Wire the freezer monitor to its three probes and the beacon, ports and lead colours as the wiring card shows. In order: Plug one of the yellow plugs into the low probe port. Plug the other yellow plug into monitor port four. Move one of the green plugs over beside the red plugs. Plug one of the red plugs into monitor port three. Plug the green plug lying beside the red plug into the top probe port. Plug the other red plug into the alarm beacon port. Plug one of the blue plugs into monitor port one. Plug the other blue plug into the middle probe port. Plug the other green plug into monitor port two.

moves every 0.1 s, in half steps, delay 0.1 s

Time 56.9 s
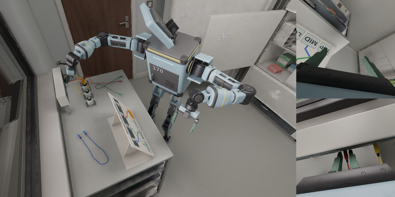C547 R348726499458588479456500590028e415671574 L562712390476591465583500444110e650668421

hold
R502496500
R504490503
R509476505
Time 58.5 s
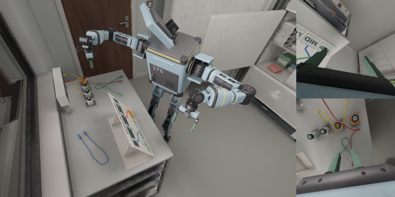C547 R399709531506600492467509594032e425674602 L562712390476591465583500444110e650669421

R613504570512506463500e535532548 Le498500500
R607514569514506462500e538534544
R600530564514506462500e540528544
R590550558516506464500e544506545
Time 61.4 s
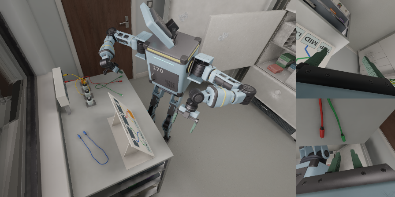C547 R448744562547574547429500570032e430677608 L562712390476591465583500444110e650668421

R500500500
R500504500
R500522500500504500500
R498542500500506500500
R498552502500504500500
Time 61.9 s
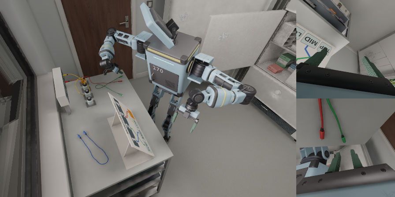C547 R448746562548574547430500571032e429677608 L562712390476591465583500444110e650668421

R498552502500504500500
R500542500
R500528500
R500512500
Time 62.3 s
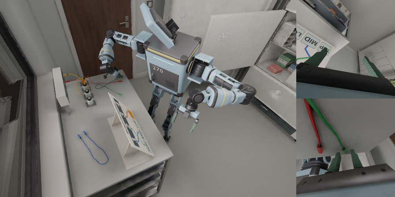C547 R448757562550574545432500574032e427678604 L562712390476591465583500444110e650668421

hold
hold
hold
R500506500500500502468
hold
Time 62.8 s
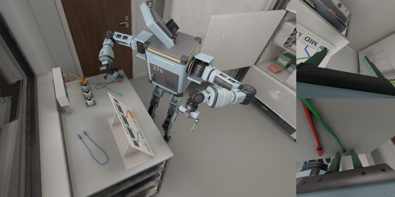C547 R448758562550574546432500573032e427678604 L562712390476591465583500444110e650668421

hold
hold
hold
hold
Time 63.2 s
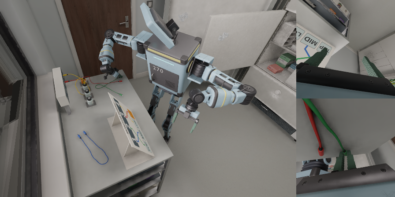C547 R448758561550574545432500574010e426678603 L562712389476591465583500444110e650668421

R497502504
R497494504
R497476504
R500454500
R499434496498500502500e518496525
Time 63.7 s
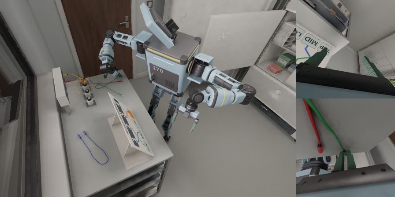C547 R448754562549574545432500573010e427678605 L562712390476591465583500444110e650668421

R494418487497500508500e518500527
R484406473493502519500e513500520
R474400456487502530500e505496509
R466400442482504538500e495496493
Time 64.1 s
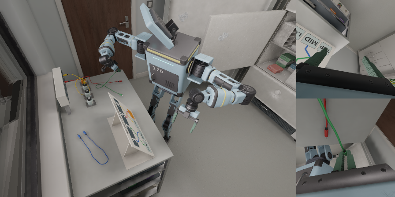C547 R445736557541582541433496574010e431678610 L562712390476591465583500444110e650669421

R459402435480506541500
R453410426477506545500
R450424414475506545500
R444446401475506545500
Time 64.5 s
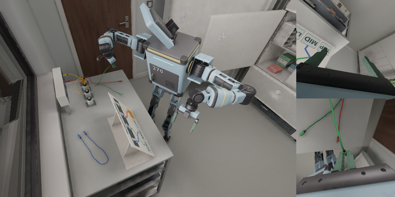C547 R436715542513596525439488578010e428676607 L562712390476591465583500444110e650669421

R436466389473506544500
R431480382471506544500e468472430
R431484380469506544500
R431484380469506544500
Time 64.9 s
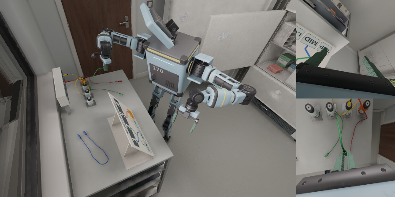C547 R422708518481598505447485584010e421670592 L562712390476591465583500444110e650669421

R431488378467506542500
R431494378465506541500
R431502380465504541500e487496437
R438516391468504538500e491500442
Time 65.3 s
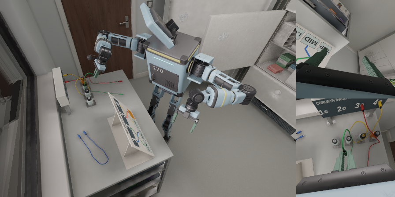C547 R407706492452586484455491589010e416667577 L562712390476591465583500444110e650668421

R447532407471502534500
R460554431478500525500
R476572458486500514500
R489578480493500507500
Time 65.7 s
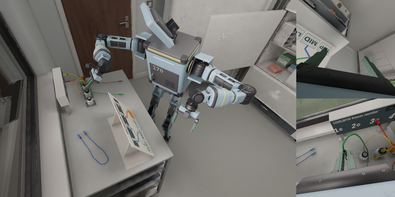C547 R397714473435570470457499590010e414670566 L562712389476591465583500444110e650668422

R497580495497500504500
R500566502
R500546502e499510494
R500526500
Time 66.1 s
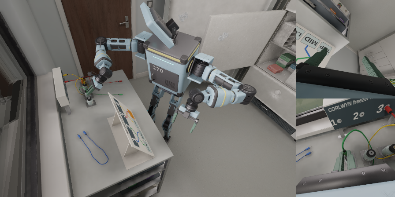C547 R397730472433567468457500590010e414676563 L562712390476591465583500444110e650668422

R500510500
hold
hold
hold
R500510502502500498500
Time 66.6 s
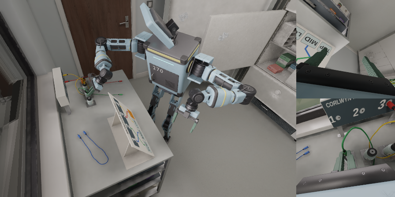C547 R397732472433567468457500590010e414677562 L562712390476591465583500444110e650668421

R501518504504500499500
R501518504
R500512502
R500512500
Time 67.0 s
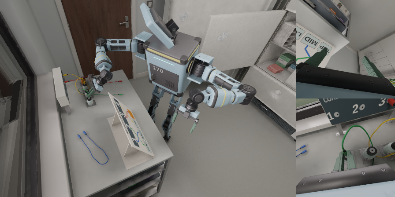C547 R397735473434568469457499590010e414678562 L562712390476591465583500444110e650668421

R502514500
R500510500
hold
R502504502
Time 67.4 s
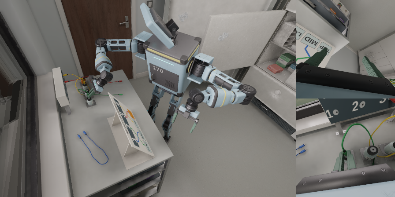C547 R397737472433568469457499590010e414679562 L562712390476591465583500444110e650668421

hold
hold
R500514500
R500524500503500496500
R500526500
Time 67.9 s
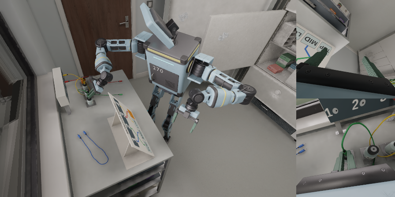C547 R397738472433568469457499590010e414679561 L562712390476591465583500444110e650668421

R500530500503500494500
hold
R500524502
hold
hold
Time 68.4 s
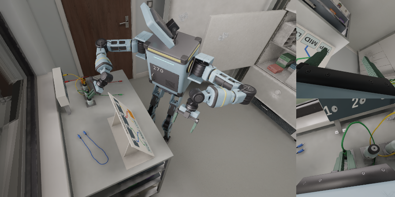C547 R397739472433568469458499591010e414680561 L562712390476591465583500444110e650668421

hold
R498526500
hold
R498524500
R498516500503500494500
R500508500503500496500
R500506500
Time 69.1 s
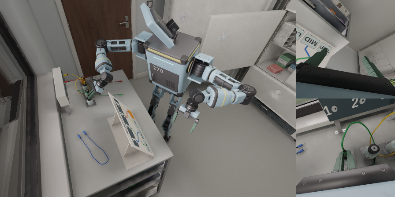C547 R397739472433568470458499591010e414680561 L562712390476591465583500444110e650669421

hold
hold
hold
R500502500
R500500500500500500500
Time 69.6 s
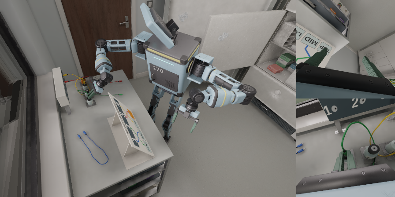C547 R397739472433568470458499591010e414680561 L562712390476591465583500444110e650668421

hold
hold
R500498500500500500522
hold
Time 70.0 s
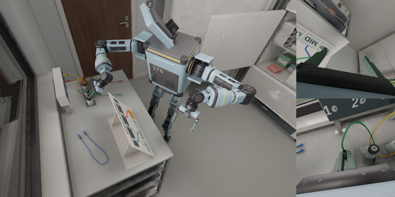C547 R397739472434568470458499591010e414680561 L562712390476591465583500444110e650668421

R500500500
hold
hold
R504496503
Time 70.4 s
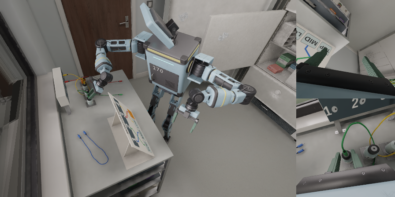C547 R397739472433568470458499591032e414680561 L562712390476591465583500444110e651668421

R509488505
R517472509
R523458510e499478510
R525438510
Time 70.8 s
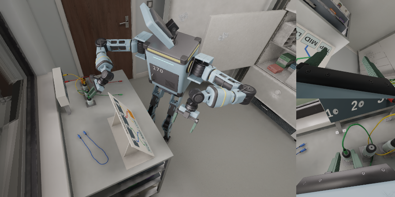C547 R399735474434568470458499591032e414679562 L562712390476591465583500444110e650668421

R523426510500500498500
R520422515501500492500
R520428527502500486500
R533450548506502475500
